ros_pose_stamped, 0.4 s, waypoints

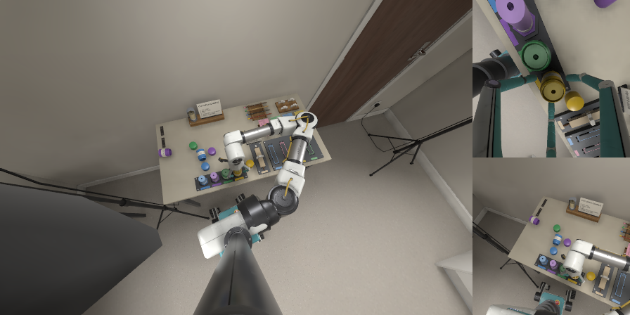R 298 -151 69, 1 -4 -100, 43 -90 4, 72, tips 0 -42 199, 37 22 199, -37 22 199. Camera 48 -32 1015, 33 -15 -93, -42 -91 0
pose: {position: {x: 0.2978, y: -0.1510, z: 0.0691}, orientation: {x: 0.975, y: 0.220, z: 0.000, w: 0.022}}
gripper: {position: 0.0720}
thumb: {thumb_x: 0.0000, thumb_y: -0.0419, thumb_z: 0.1992}
index: {index_x: 0.0366, index_y: 0.0216, index_z: 0.1993}
middle: {middle_x: -0.0369, middle_y: 0.0216, middle_z: 0.1993}

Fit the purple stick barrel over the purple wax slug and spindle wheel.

pose: {position: {x: 0.3053, y: -0.1425, z: 0.1081}, orientation: {x: 0.989, y: 0.147, z: 0.002, w: 0.016}}
thumb: {thumb_x: 0.0000, thumb_y: -0.0423, thumb_z: 0.1991}
index: {index_x: 0.0373, index_y: 0.0223, index_z: 0.1993}
middle: {middle_x: -0.0369, middle_y: 0.0215, middle_z: 0.1993}
